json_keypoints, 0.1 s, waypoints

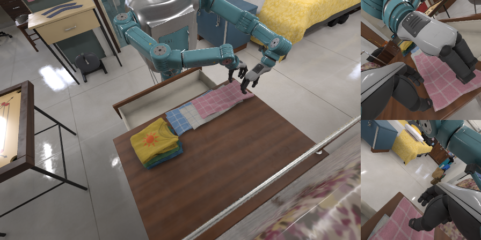R 553 149 792, 0 0 -100, 0 100 0, 47, tips 15 16 125, 21 78 125, 4 78 126. L 652 149 792, 0 0 -100, 0 100 0, 46, tips 15 -16 124, 21 -77 125, 5 -77 125. Base. Camera 1053 -409 1430, -55 21 -81, 51 85 -12
{"right": {"points": [553.7, 148.7, 912.0, 553.5, 115.5, 791.9, 553.3, 182.7, 792.1], "thumb": [15.1, 15.6, 124.5], "index": [20.9, 77.8, 125.4], "middle": [4.1, 77.8, 125.7]}, "left": {"points": [651.4, 148.7, 911.7, 651.6, 182.1, 791.8, 651.6, 115.8, 791.6], "thumb": [14.9, -16.0, 124.1], "index": [21.2, -77.3, 125.4], "middle": [4.5, -77.3, 125.1]}, "base": [0.0, 0.0, 0.000]}

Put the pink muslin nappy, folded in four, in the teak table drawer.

{"right": {"points": [556.7, 154.4, 883.5, 556.2, 122.7, 763.3, 555.5, 187.6, 763.7], "thumb": [15.1, 16.5, 124.5], "index": [20.6, 77.1, 125.4], "middle": [4.1, 76.6, 125.7]}, "left": {"points": [649.3, 151.4, 884.0, 649.1, 180.8, 764.0, 648.8, 122.3, 764.0], "thumb": [14.9, -22.3, 124.1], "index": [21.2, -73.3, 125.4], "middle": [4.6, -76.2, 125.1]}, "base": [0.4, 0.0, 0.000]}
